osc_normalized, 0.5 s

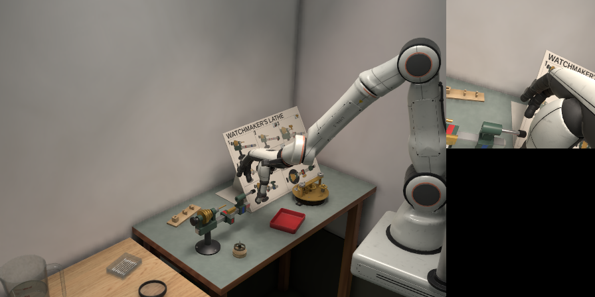R 610 58 164, 32 5 -95, 85 -45 27, 98, tips 23 1 177, 26 139 178, 7 103 171, -14 57 94, -30 55 84. Camera -179 1292 978, 54 -73 -42, -81 -59 0

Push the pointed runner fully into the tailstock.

[0.000, 0.000, 0.000, 0.000, 0.000, 0.000, -1.00, -0.009, -0.039, -0.009, 0.020, 0.018, -0.004, 0.011, 0.104, 0.001, 0.000, 0.000, 0.000, 0.000, 0.000, 0.000]
